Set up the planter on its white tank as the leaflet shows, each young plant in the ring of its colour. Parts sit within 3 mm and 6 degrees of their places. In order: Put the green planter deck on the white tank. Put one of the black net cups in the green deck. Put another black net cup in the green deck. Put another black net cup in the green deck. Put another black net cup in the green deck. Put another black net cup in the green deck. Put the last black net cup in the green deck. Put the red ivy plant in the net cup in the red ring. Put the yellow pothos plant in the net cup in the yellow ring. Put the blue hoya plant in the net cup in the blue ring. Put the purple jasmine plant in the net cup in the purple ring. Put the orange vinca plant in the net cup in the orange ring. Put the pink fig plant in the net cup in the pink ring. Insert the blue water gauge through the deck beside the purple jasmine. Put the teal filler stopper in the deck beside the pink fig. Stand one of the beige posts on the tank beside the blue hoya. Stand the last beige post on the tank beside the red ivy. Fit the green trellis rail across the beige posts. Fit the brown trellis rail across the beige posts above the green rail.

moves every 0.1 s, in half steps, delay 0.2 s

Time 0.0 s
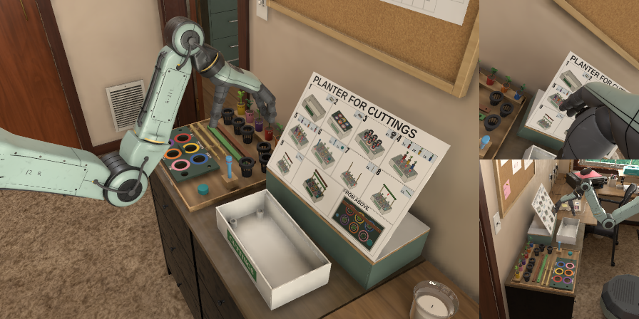C537 R499637470500600500594500533116t519487648i527625649m505626650r484626645e433649425

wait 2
Ri501500500m501500500r500488501
Ri502500500m502500500r500451492
Ri503500500m502500500r502430465
Rm502500500r503442438
Rr503474446
hold
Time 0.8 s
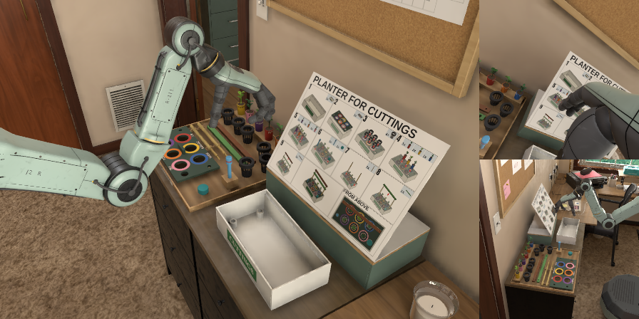C537 R499637470500600500594500533116t519487647i530625649m507626650r486553609e433649425

hold
R500502498i500499500r500500498
R500508486500502500500t500504501i500494501m500496500
R500516470500506500500t500507501i500491501m500493500
R498526448500512500500t500509501i500489500m500490500
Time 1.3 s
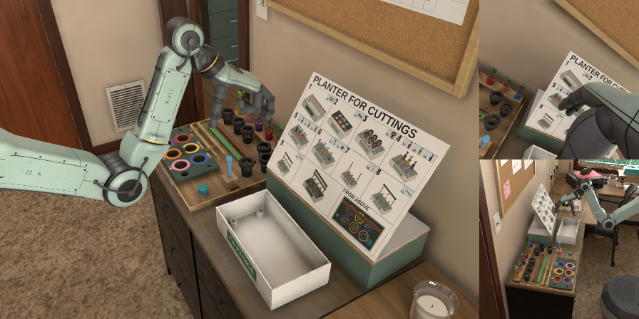C537 R499637469500600500595500532116t520488648i530622650m508625650r486548580e432650424

R498536430500514500500t500510500i500490500m500490500
R496544420500516498500t500510500i500490500m500489500
R495546414500518500500t500511500i500490500m500489500
R495544412500518500500t500510500i500489500m500489500
R493542412498518502500t500511500i500490500m500490500
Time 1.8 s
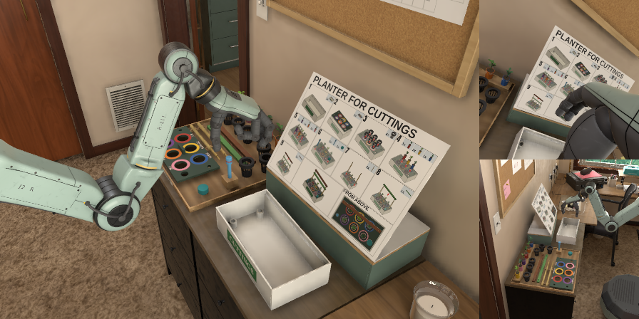C537 R499648450501600501598499519084t520504649i530605650m508608650r486548580e427660413

R493544410498518502500t500511500i500490500m500490500
R495544412498518502500t500510500i500489500m500489500
R495544412498518500500t500510500i500489500m500489500
R493544414498518500500t500509500i500489500m500489500
R494542418498516500500t500509500i500489500m500489500
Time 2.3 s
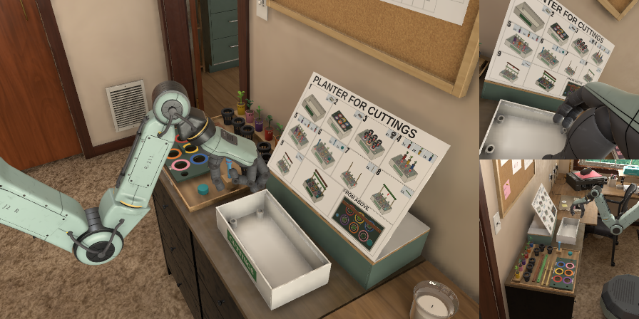C537 R497660425500600500600500502050t520520649i530587650m508590650r486548580e420670399

R495538428498514500500t500510500i500494500m500489500
R498528448500512500500t500510500i500494500m500495500
R499518466500508500500t500509500m500495500
R500508484t500504500
Rt500501499i500498499m500498499
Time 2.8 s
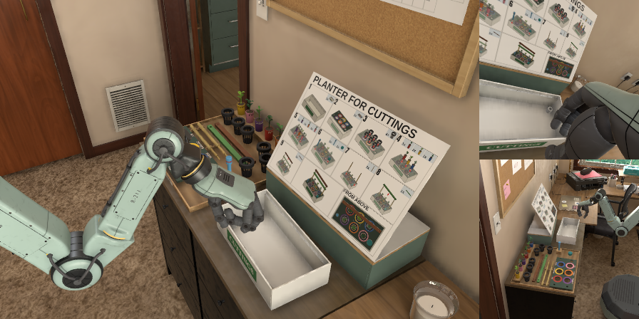C537 R496668408500600501599500490023t520535649i530575650m508577650r486548580e412676390

Rt500507498i500496499m500496499r500501498
Rt500502500i501500500m500499500r500501500
hold
Rr500500501 B500500503
Rt500499500i500501500 B500500509
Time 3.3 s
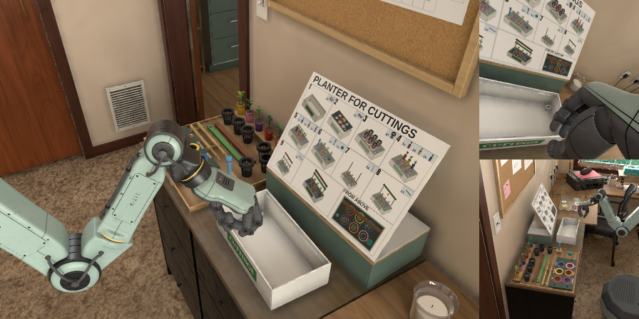C537 R496669408500600500599500490016t520539648i531573650m508574650r486549580e412676390

B500500516
B500500522
R498500502 B500500528
B500500534
B500500539
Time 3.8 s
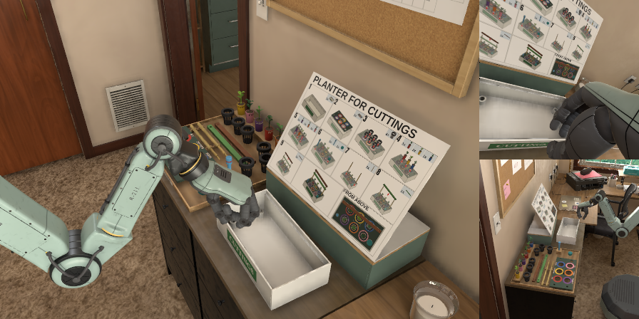C537 R494669418500600500600500496017t520538648i531574650m508574650r486549580e411676394

B500500544
B500500549
B500500553
B500500557
R498500502 B500500561
